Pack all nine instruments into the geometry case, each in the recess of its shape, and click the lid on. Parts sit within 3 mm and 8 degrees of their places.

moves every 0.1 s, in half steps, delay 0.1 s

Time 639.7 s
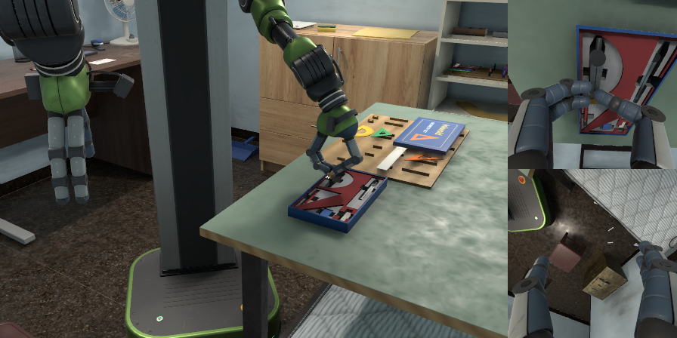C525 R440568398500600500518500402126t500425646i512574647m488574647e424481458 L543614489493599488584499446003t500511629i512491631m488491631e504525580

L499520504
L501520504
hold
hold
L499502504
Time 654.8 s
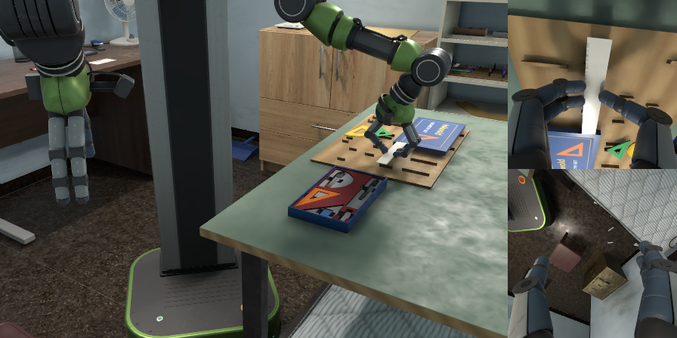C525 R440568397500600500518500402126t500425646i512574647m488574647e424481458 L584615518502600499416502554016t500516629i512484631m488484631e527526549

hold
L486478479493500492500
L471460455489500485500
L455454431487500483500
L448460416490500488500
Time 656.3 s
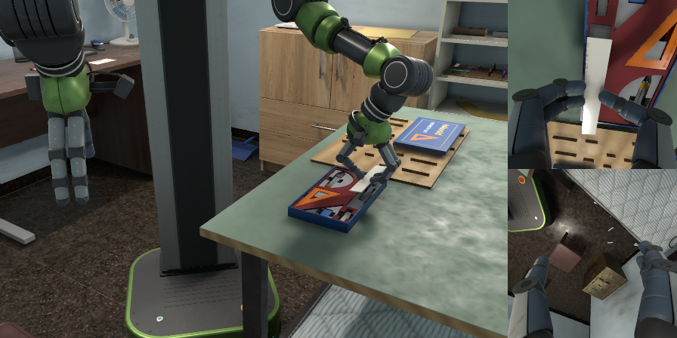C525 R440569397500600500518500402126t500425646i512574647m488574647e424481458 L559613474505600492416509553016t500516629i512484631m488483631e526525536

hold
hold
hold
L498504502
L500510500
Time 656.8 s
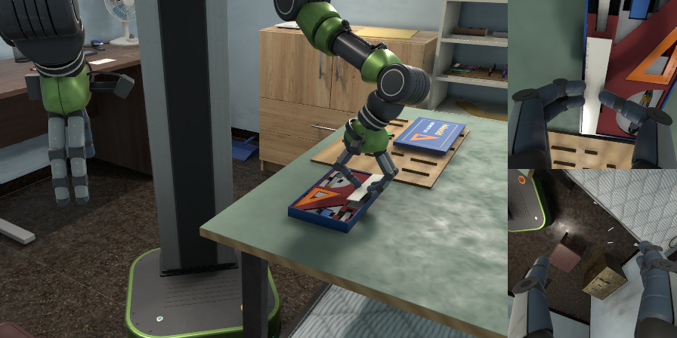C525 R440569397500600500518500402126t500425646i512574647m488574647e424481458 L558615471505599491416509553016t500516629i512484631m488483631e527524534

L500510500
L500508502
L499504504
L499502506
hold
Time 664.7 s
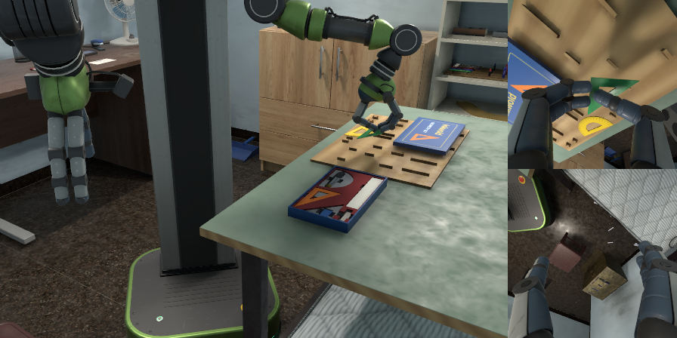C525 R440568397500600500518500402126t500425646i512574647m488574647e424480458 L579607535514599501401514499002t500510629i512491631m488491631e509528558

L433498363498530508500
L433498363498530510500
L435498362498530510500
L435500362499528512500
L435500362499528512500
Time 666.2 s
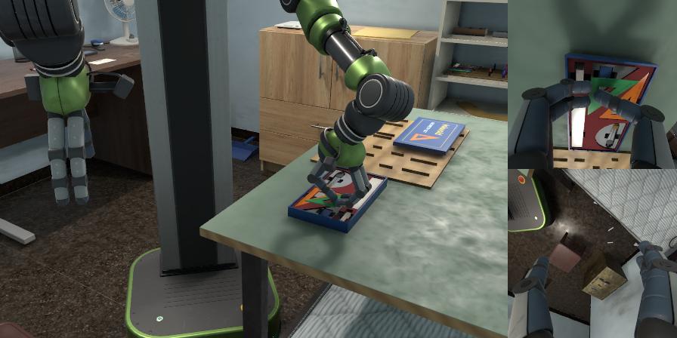C525 R440569397500600500518500402126t500425646i512574647m488574647e424481458 L540616453500600501415499553002t500510629i512491631m488491631e529516513

hold
hold
L499498504
hold
hold
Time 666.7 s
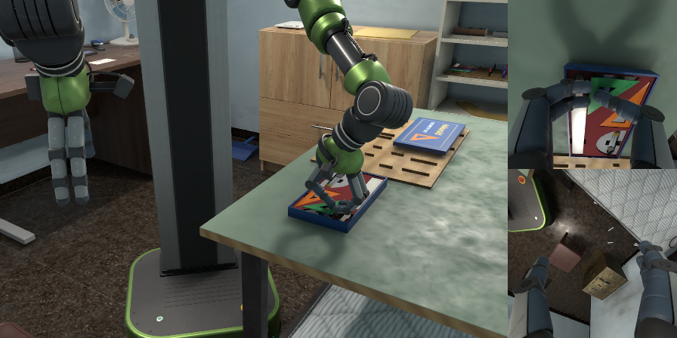C525 R440569397500600500518500402126t500425646i512574647m488574647e424481458 L539616452500600501415499553001t500510629i512491631m488491631e529515512

L500502502496500497500
L500506502497500495500
L499508504497500495500
L498506502i500504498
L495504503t500498500i500502499m500502499
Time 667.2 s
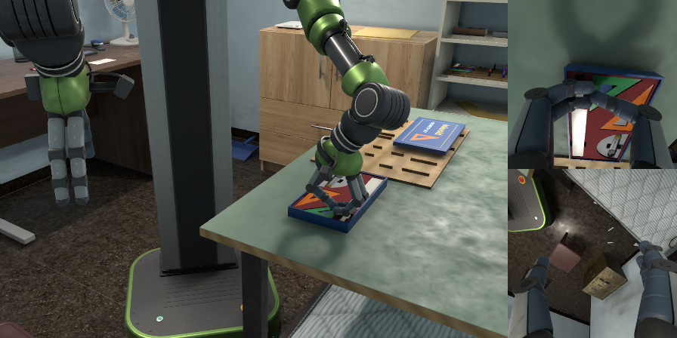C525 R440569397500600500518500402126t500425646i512574647m488574647e424481458 L540618452502600499415502553000t500505626i512495629m488494629e529515513

L491502502i500502499
hold
Lt500498500m500502500
L497496504i500502500
hold
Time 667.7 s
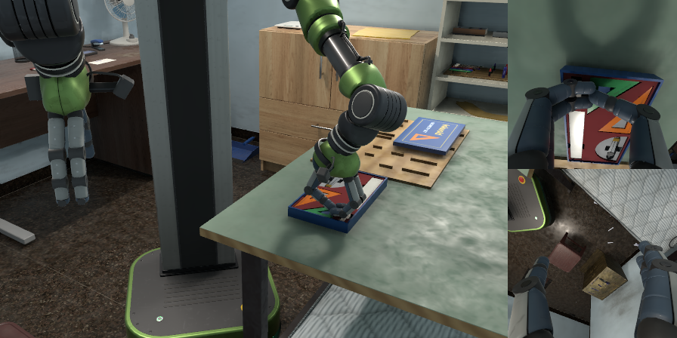C525 R440569397500600500518500402126t500425646i512574647m488574647e424481458 L539618452502600499415502553000t500504627i512495629m488495629e528515513

Lt500498499i500503499m500503499
hold
Lt500501500i500500499m500500499
Lt500506502i500495501m500495501
Lt500509502i500492501m500492501
Lt500508502
hold
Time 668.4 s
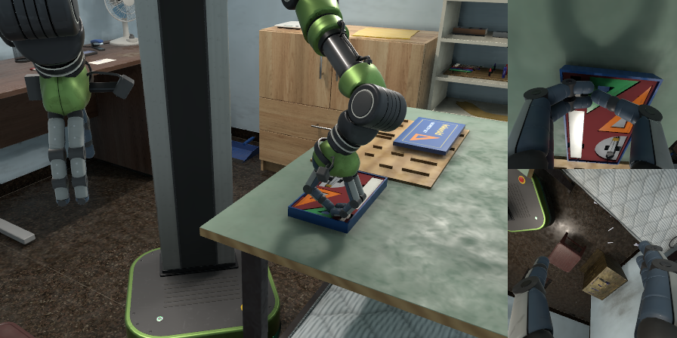C525 R440569397500600500518500402126t500425646i512574647m488574647e424481458 L539618452502600499415502553003t500511629i512491630m488490630e528516513

Li500498500
hold
L499496504
L502482509
L506466520500498500500
L512452541500496500500
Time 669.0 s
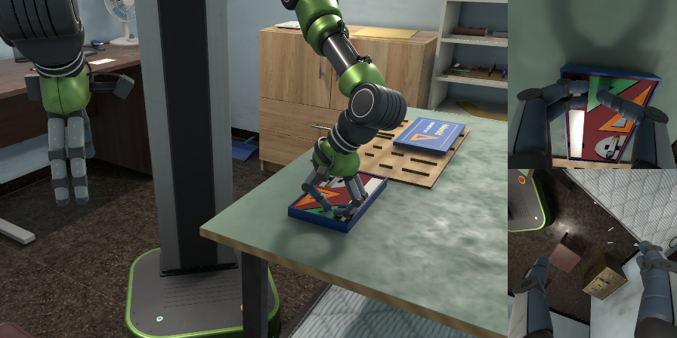C525 R440569397500600500518500402126t500425646i512574647m488574647e424481458 L539617453502600499415502553009t500514630i512488630m488488630e527518516

L519446563500494500500
L530454590500490500500
L538466612500486498500
L544482630500482498500
L548492639500480498500
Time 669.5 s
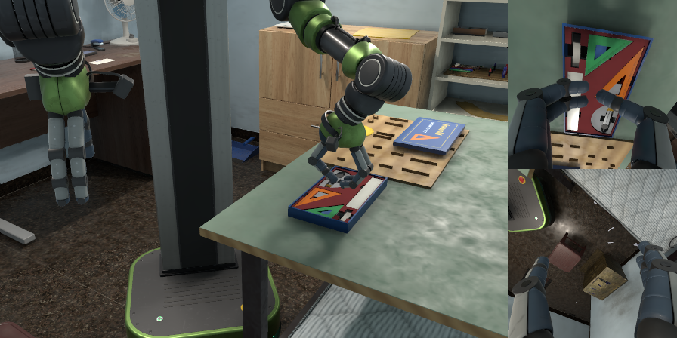C525 R440569397500600500518500402126t500425646i512574647m488574647e424481458 L545607469502600499412503547009t500514630i512488630m488488630e522526539

L551498646499478496500
L551498648500478492500
L548500649498478489500
L549500647498478489500
L551500648498478489500
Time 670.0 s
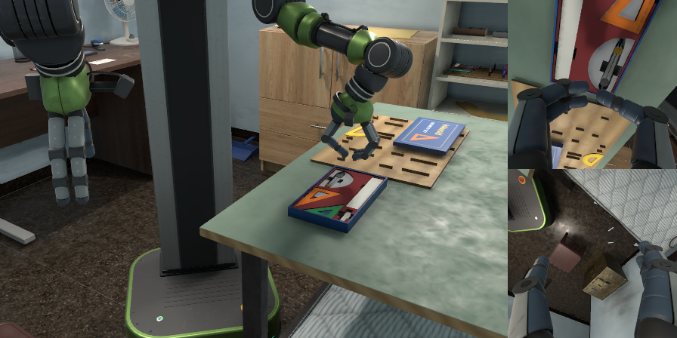C525 R440568397500600500518500402126t500425646i512574647m488574647e424481458 L556607501506600497406507532009t500514630i512488630m488488630e511528559

L551500648500480490500
L551500648500478490500
L551500648502478492500
L551500648501478494500
L551500648501478494500
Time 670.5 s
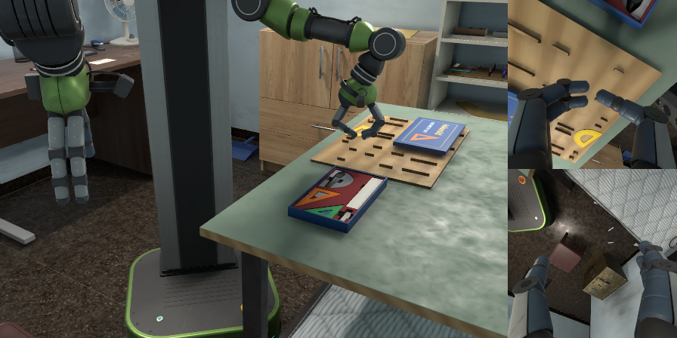C525 R440568398500600500518500402126t500425646i512574647m488574647e424480458 L566607529512599497402512518009t500514630i512488630m488488630e501527562

L551502648503478496500
L551502646503480496500
L549508637502482500500
L545516626503484505500
L542530611501486513500
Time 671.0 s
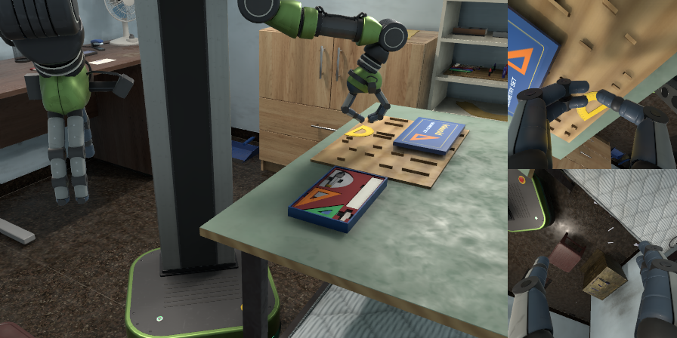C525 R440568397500600500518500402126t500425646i512574647m488574647e424480458 L579608562514599498401514501009t500514630i512488630m488488630e507528556

L536538593503490517500
L524530562
hold
hold
hold
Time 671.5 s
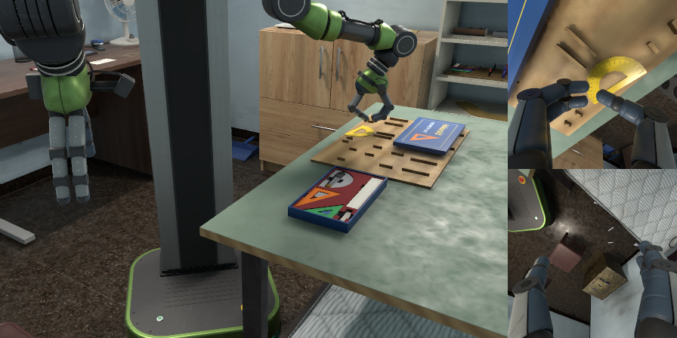C525 R441568398500600500518500402126t500425646i512574647m488574647e424480458 L584614577506600500400506496009t500514630i512488630m488488630e520528559

hold
L498510500499500504500t500504500i500496500m500496500
L500524500499500506500t500507500i500493500m500493500
L502532500500500508500
L502532502500500508500
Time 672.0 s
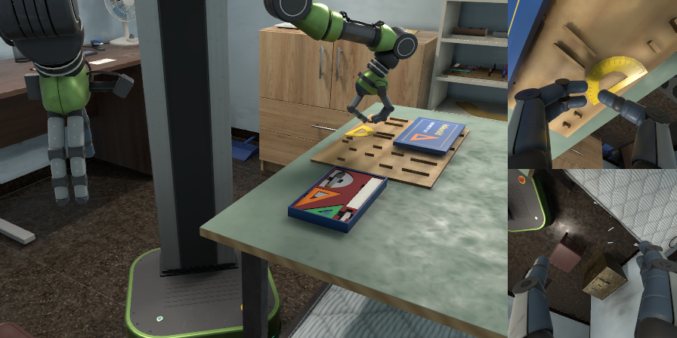C525 R440568397500600500518500402126t500425646i512574647m488574647e424480458 L584616577503600500400503496018t500518630i512483630m488483630e523527559

L500528502
L498520502
hold
L498504502500500500500
hold
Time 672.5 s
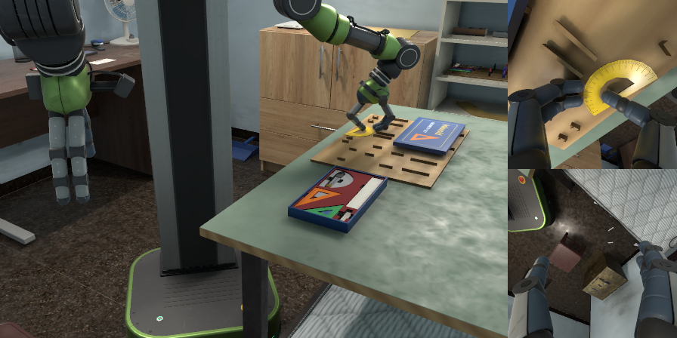C525 R440568398500600500518500402126t500425646i512574647m488574647e424480458 L584621577500600500400500496022t500520629i512481631m488481630e526527560

hold
hold
Lt500496501i500505500m500505500
hold
Lt500496500i500505500m500505500
Lt500495500i500505500m500505500
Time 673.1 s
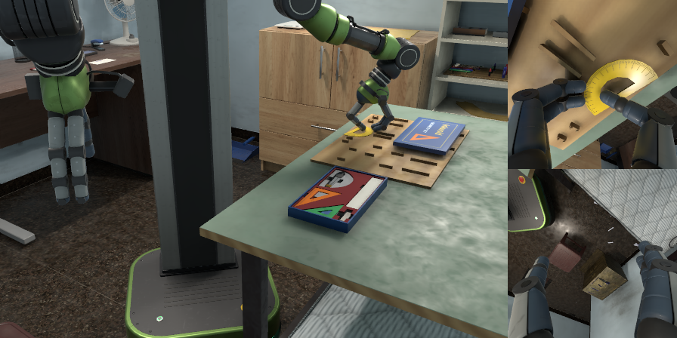C525 R440568398500600500518500402126t500425646i512574647m488574647e424480458 L584621577500600500400500496015t500517630i512485631m488485631e526527560

Lt500495500i500505500m500505500
Lt500495500i500505500m500502500
Lt500499499i500501499m500501499
Lt500497498i500502498m500502498
Lt500495496i500504497m500504497
Lt500494497
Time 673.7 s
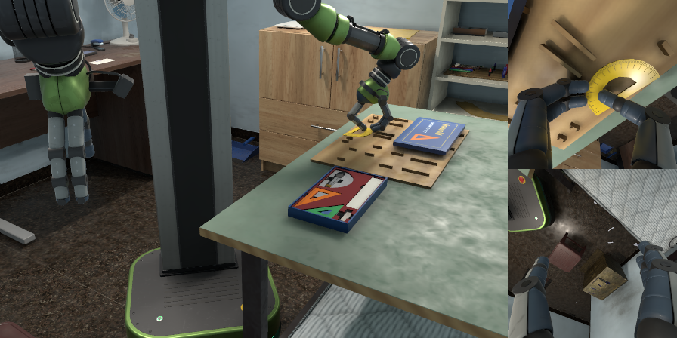C525 R440568398500600500518500402126t500425646i512574647m488574647e424480458 L584621577500600500400500496012t500516629i512487631m488487631e526527560

hold
L502498502
L502496502
L500492502
L500486502
L498476502
L498476502
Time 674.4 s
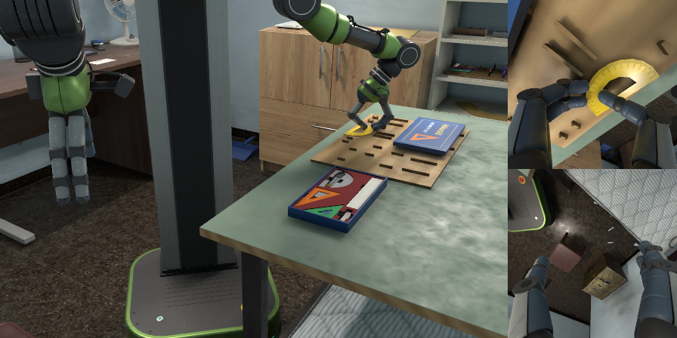C525 R440568398500600500518500402126t500425646i512574647m488574647e424480458 L584619577500600500400500496012t500516629i512487631m488487630e525527560

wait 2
L498498500
hold
L498498502
L492484488499500494500
L483462464499498484500
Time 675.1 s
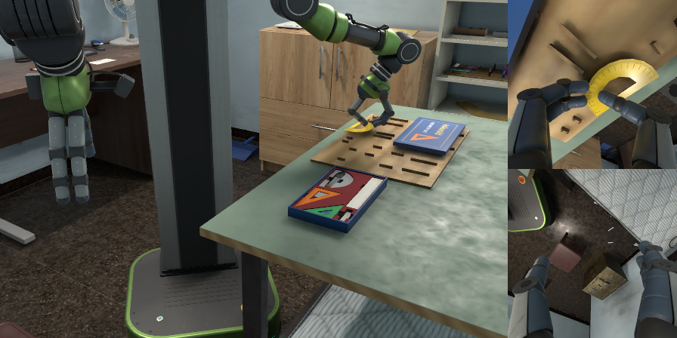C525 R440568398500600500518500402126t500425646i512574647m488574647e424480458 L584617577500600500400500496012t500516629i512487631m488487630e524527560

L471446433501498476500
L462448410501496476500
L456460391499494484500
L453478376497492493500
L451490365495492503500
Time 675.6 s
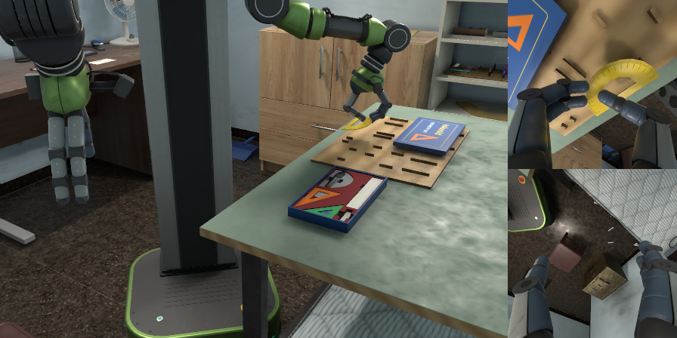C525 R440569397500600500518500402126t500425646i512574647m488574647e424480458 L578607560514599502401514493012t500516629i512487631m488487630e503528557

L450498359496492509500
L450498357495492513500
L449500354494492517500
L449500354493492515500
L446500356494492509500
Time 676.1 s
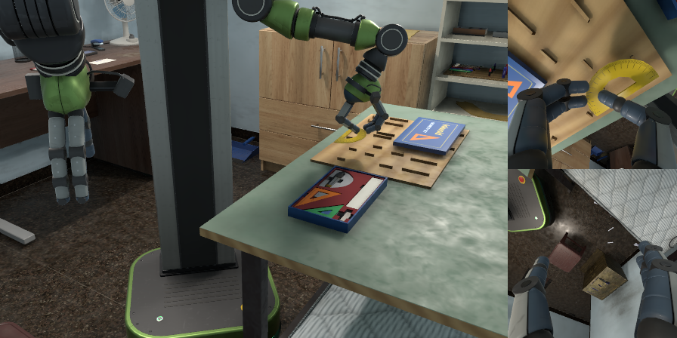C525 R440568398500600500518500402126t500425646i512574647m488574647e424480458 L568607532508600501401508487012t500516629i512488631m488487630e502527560

L449506365493492503500
L453518376494492501500
L459532393
L466546409496496501500
L475544435
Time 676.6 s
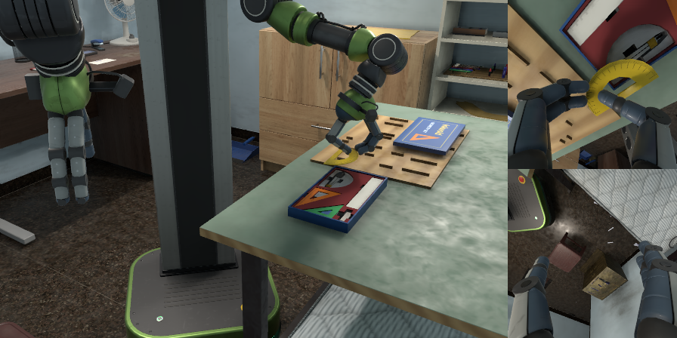C525 R440568397500600500518500402126t500425646i512574647m488574647e424481458 L557611502505600499402505481012t500516629i512488631m488487630e510528559

L485528462498498500500
L493512486
hold
hold
hold
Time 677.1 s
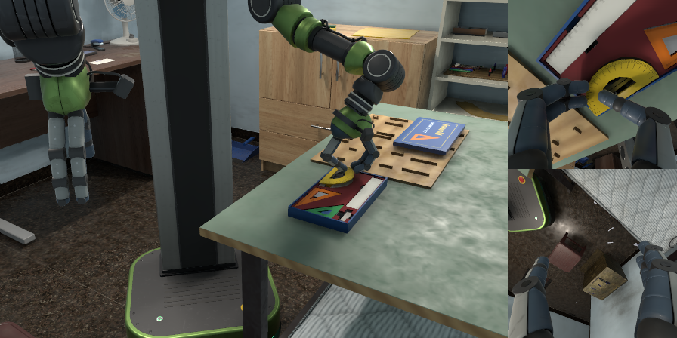C525 R440569397500600500518500402126t500425646i512574647m488574647e424481458 L554616495505600499402505480012t500516629i512488631m488487630e512528557

L500504502498500500500
L500508502
L500510502498498500500
L500508500
L496506499
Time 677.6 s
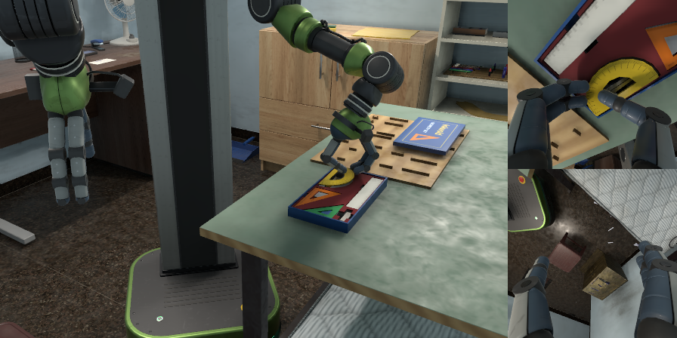C525 R440569397500600500518500402126t500425646i512574647m488574647e424481458 L554617495505600498402504480012t500516629i512488631m488487630e512528557

L492502498
hold
hold
hold
hold
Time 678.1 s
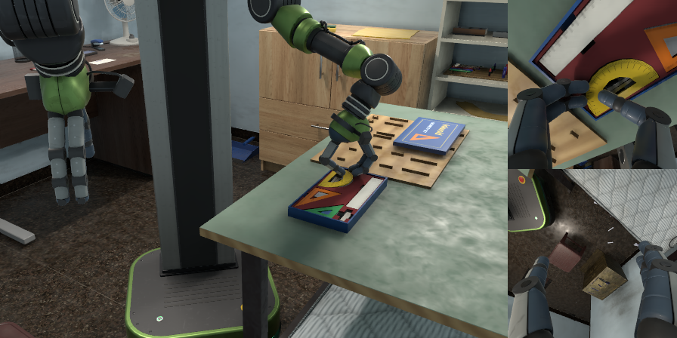C525 R440569397500600500518500402126t500425646i512574647m488574647e424481458 L554618495505600497402504480012t500516629i512487631m488487630e512528557

Lt500497499i500502499m500502500
Lt500499500i500501500m500501500
Lt500502500i500498500m500498500
Lt500503500i500497500m500497500
Li500496500m500496500
Lt500501500i500496500
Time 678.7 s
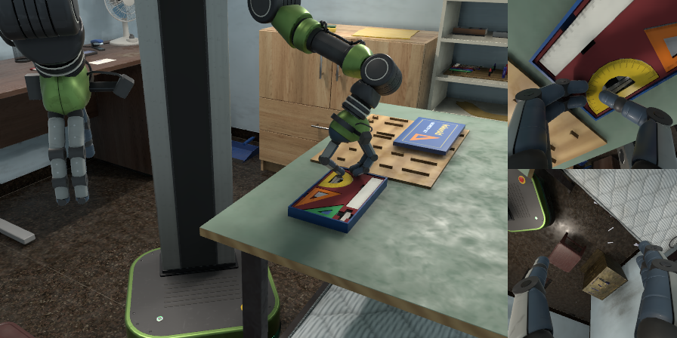C525 R440568397500600500518500402126t500425646i512574647m488574647e424481458 L554618495505600497402504480017t500519630i512485631m488484631e512528557

hold
hold
L496492497500504500500
L494480489500512500500
L488472471502528500500
L478470450502546500500
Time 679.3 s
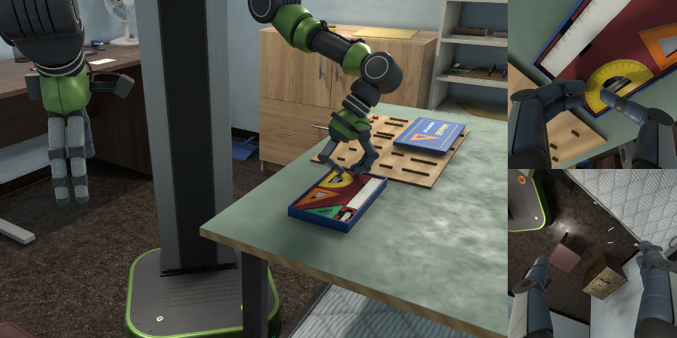C525 R440568397500600500518500402126t500425646i512574647m488574647e424481458 L553615492505600497401505486019t500518630i512482631m488483631e513528556

L469472432504562501500
L464474419504572501500
L463476415504576501500
L461476412504578503500
L468480430504564503500
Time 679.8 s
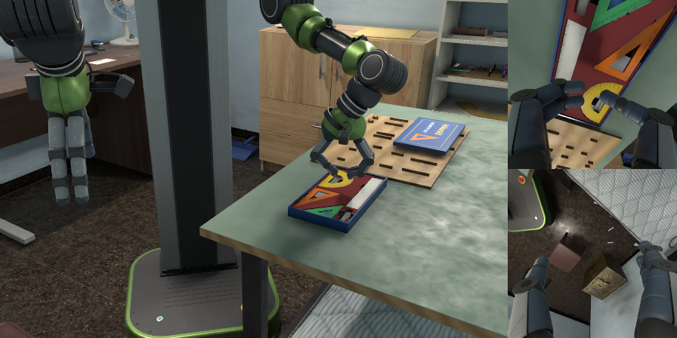C525 R440569397500600500518500402126t500425646i512574647m488574647e424481458 L546610475504600498408504538019t500518630i512482631m488482631e520527542

L480486459502540502500
hold
hold
L500498502500500500500
hold
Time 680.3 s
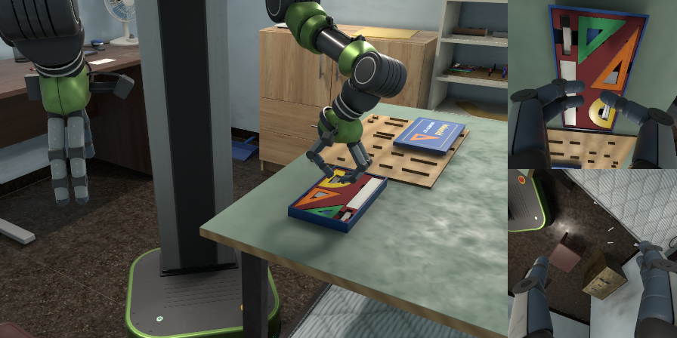C525 R440568397500600500518500402126t500425646i512574647m488574647e424481458 L543608470502600498416503553019t500518630i512482631m488482631e522525537

Lt500504503i500497503m500497503
Lt500523512i500478512m500478512
Lt500553512i500446512m500446512
Lt500570499i500428498m500431501
Lt500559487i500437485m500438485
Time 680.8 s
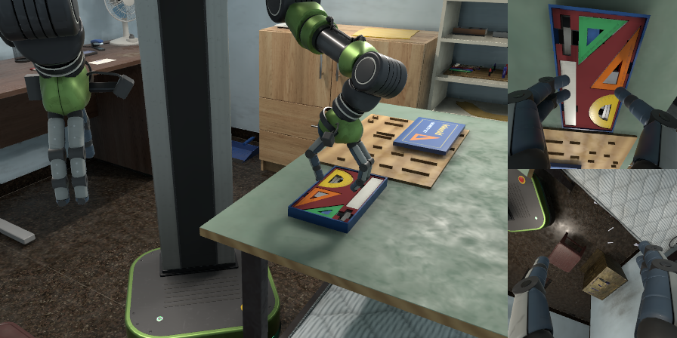C525 R440569397500600500518500402126t500425646i512574647m488574647e424481458 L543609470502600499415503553114t500566643i512434645m488435645e522525536

Lm500463483
Lt500516489
Lt500507495
hold
L513496517t500489507i500510506m500510506
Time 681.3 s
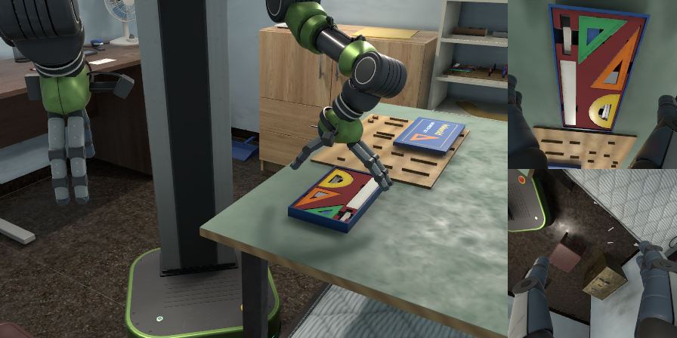C525 R440569397500600500518500402126t500425646i512574647m488574647e424481458 L543609470502600498415503553126t500601628i512399629m488399629e522525536

L536490542t500487509i500513508m500513508
L560488572497500495500t500488508i500513508m500513508
L576490594494500491500t500499501i500502501m500502501
L586494606493500486500t500497502i500503502m500503502
L593498612493500486500i500503502m500503502
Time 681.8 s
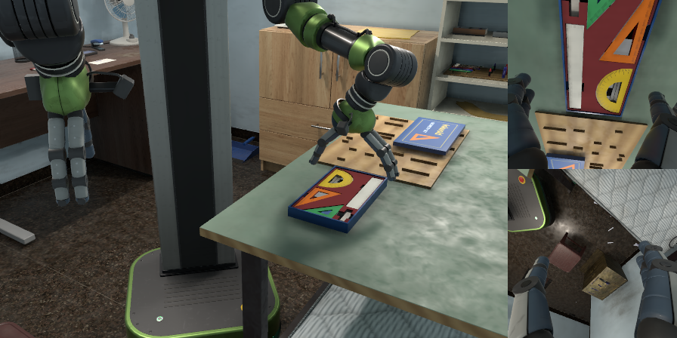C525 R440569397500600500518500402126t500425646i512574647m488574647e424481458 L554607482505600496416507553126t500590636i512411637m488411637e521527544

L595498614495500487500t500495504i500505504m500505504
L597500614496500489500t500499500i500499500m500500501
L597500614t500496502i500502501m500503501
L599500615t500499500i500501500m500501500
L599498615t500497502i500504502m500504502
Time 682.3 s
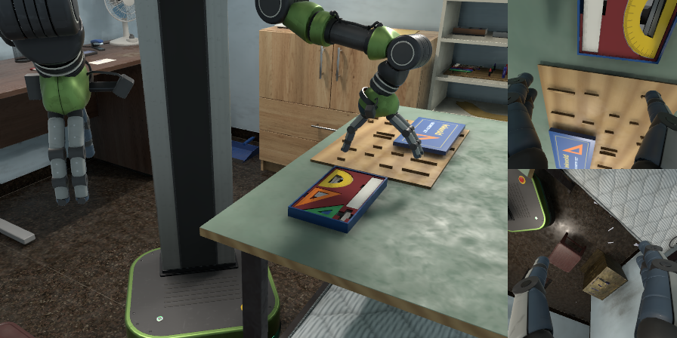C525 R440569397500600500518500402126t500425646i512574647m488574647e424481458 L575607506512599492416514553126t500586639i512414639m488415640e517528553

L600498615502500498500t500494503i500505503m500505503
L599500615504500503500t500492504i500507503m500506503
L600498615507502506500
L600498615508502510500
L600498615512500513500t500507497i500495498m500495498
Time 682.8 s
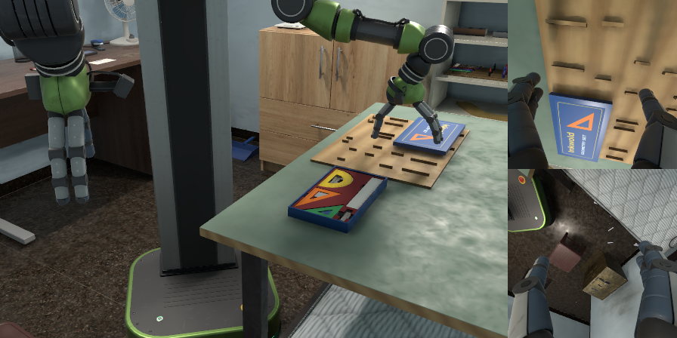C525 R440568397500600500518500402126t500425646i512574647m488574647e424481458 L597607531509599493416512554126t500578642i512421642m488421643e525527552

L597500610512500513500m500495498
L594502608
L585506600
L575512589
L553512566
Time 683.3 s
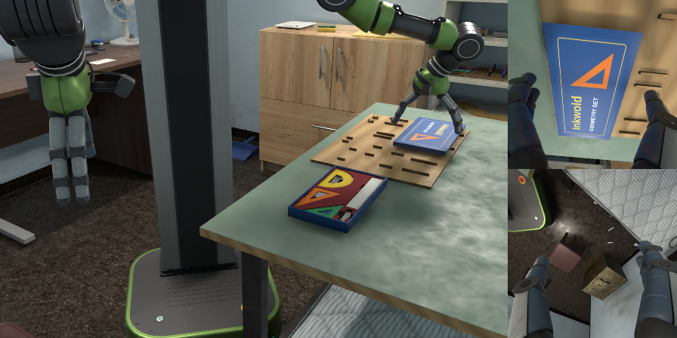C525 R441568397500600500518500402126t500425646i512574647m488574647e424481458 L617608554502600498416503554126t500585639i512416641m488416641e549521553

L531506537
hold
L501498504
hold
hold
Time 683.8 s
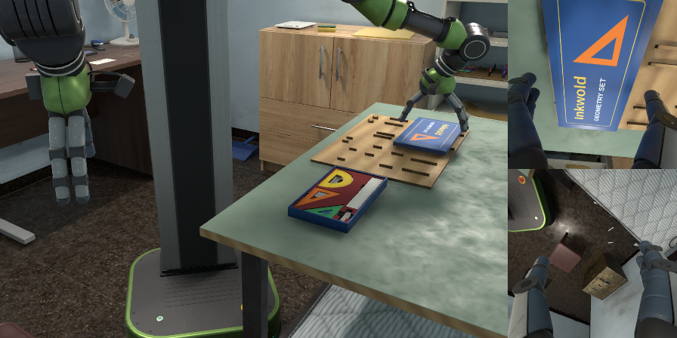C525 R440568397500600500518500402126t500425646i512574647m488574647e424481458 L623610560503600498416503554126t500585639i512416640m488416641e558516555

L498516500
L498532500
L498540500
L498536502
L498522502
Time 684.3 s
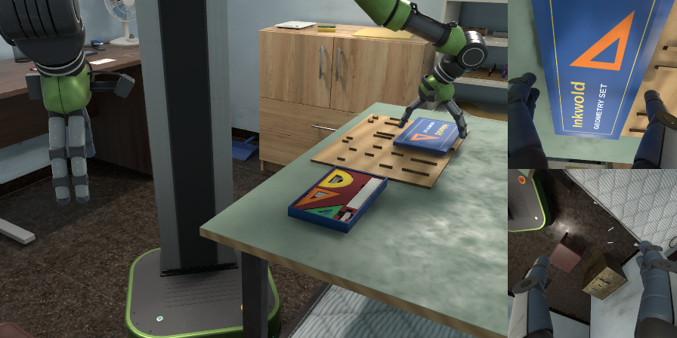C525 R440568397500600500518500402126t500425646i512574647m488574647e424481458 L623616560503600499416503554126t500585639i512416640m488416641e563513555

L498508502498500500500
hold
hold
hold
hold
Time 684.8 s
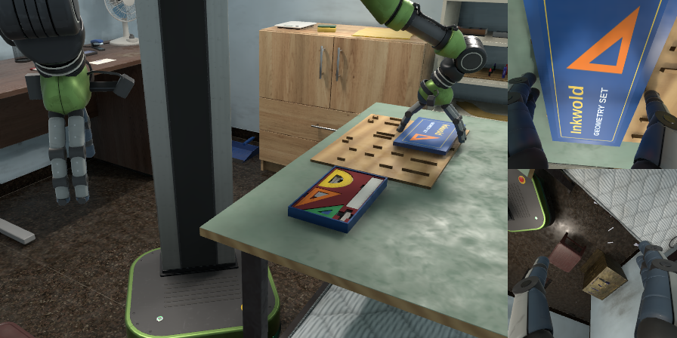C525 R440568397500600500518500402126t500425646i512574647m488574647e424481458 L623617560503600498416503554126t500585639i512416640m488416641e564512555

Lt500496502i500503502m500504502
Lt500489506i500510506m500511506
Lt500489506i500511506m500511506
Lt500491504i500511504m500510504
Lt500502499i500503500m500498499
Lt500493503i500504502m500505502
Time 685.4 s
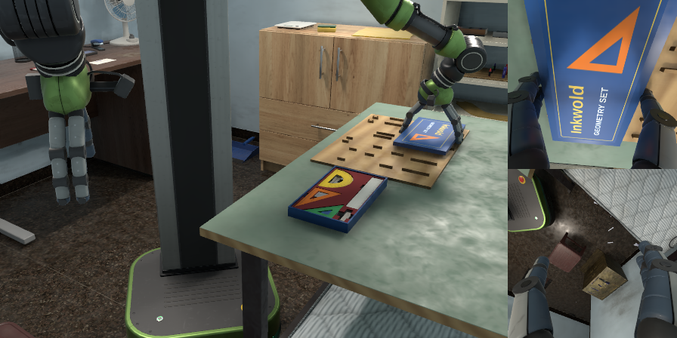C525 R440568397500600500518500402126t500425646i512574647m488574647e424481458 L623617560503600498416503554126t500579643i512425645m488424645e565512555

Lt500482506i500511504m500513504
Lt500472508i500518506m500520506
Li500519506
Lt500467507i500526506m500526506
Lt500468507
hold
L500500500m500526506
L500496500
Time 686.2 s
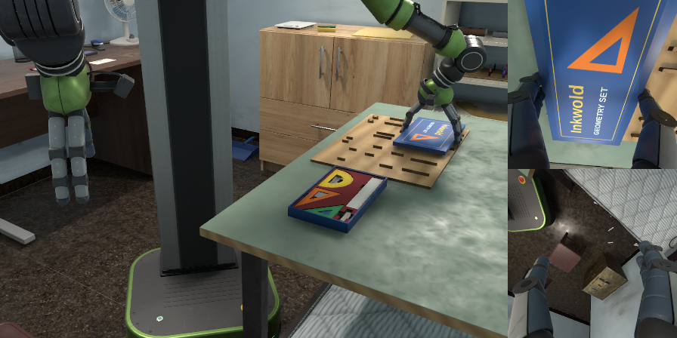C525 R440568398500600500518500402126t500425646i512574647m488574647e424480458 L623617560502600498416503554126t500575644i512426646m488426646e565512555

L500490500
L500478500
L498468502
L495470503
hold
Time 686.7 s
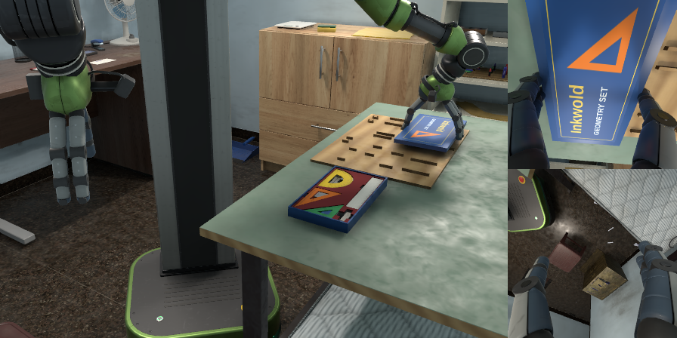C525 R440568397500600500518500402126t500425646i512574647m488574647e424481458 L623613560503600498416503554126t500575645i512426646m488426646e560515555

hold
hold
hold
L477488475
L451478449
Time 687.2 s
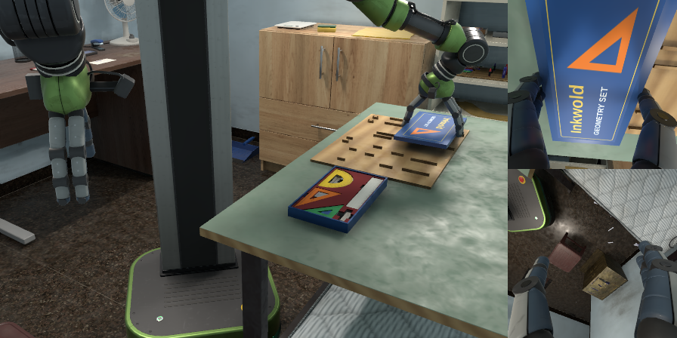C525 R440568397500600500518500402126t500425646i512574647m488574647e424481458 L623612560503600498416503554126t500575645i512426646m488426646e560515555

L426476423
L415480411498500500500
L408488403496500497500
L405496398493500494500
L403498398491498492500
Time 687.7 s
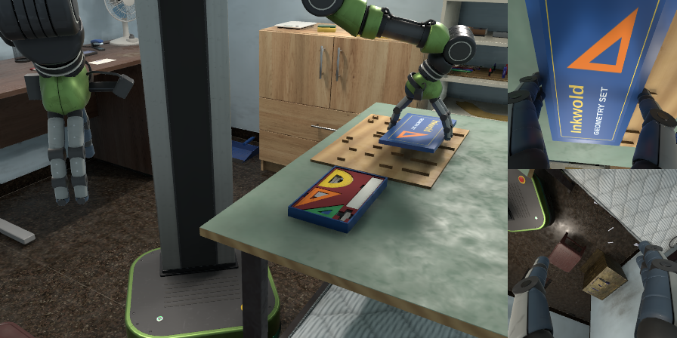C525 R440569397500600500518500402126t500425646i512574647m488574647e424481458 L607609542504600497416505554126t500575645i512426646m488426646e542523552

L401500397489498492500
L401498395491500492500
L399498395493500494500
L402498394494500499500
L402500394
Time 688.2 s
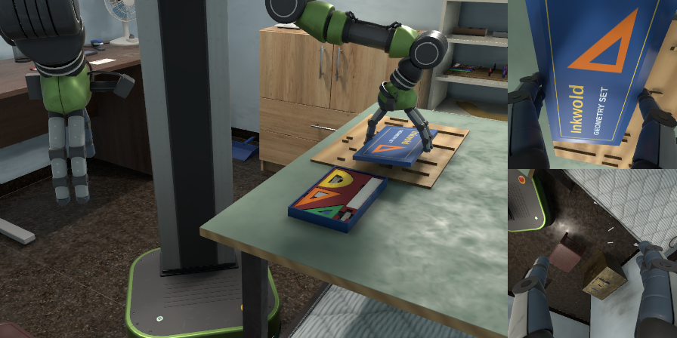C525 R440568397500600500518500402126t500425646i512574647m488574647e424481458 L583608517510599493416512553126t500575645i512426646m488426646e520528553

L404500394497500504500
L404500394499500506500
L404500394500500508500
L404500394500500510500
L407502397
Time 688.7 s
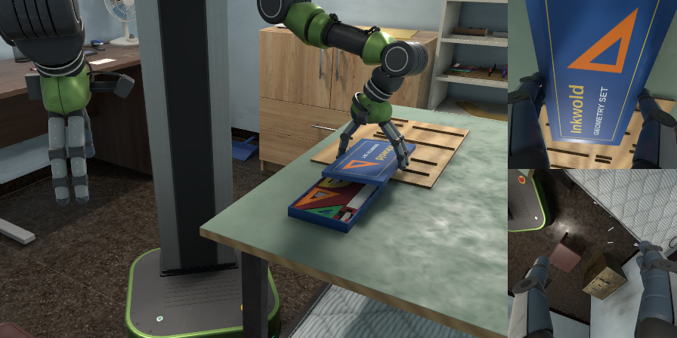C525 R440568397500600500518500402126t500425646i512574647m488574647e424481458 L562609493506600493416509553126t500575645i512426646m488426646e518528550

L414506404
L422512414t500469507m500527506
L434514427498498502500
L455512452
hold
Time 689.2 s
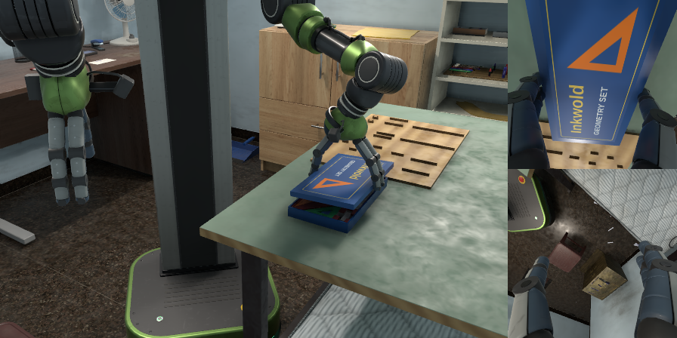C525 R440569397500600500518500402126t500425646i512574647m488574647e424481458 L547611477505600493415508553126t500575645i512426646m488426646e520527544

hold
L500498500498500502500
hold
L500500502
L500508502
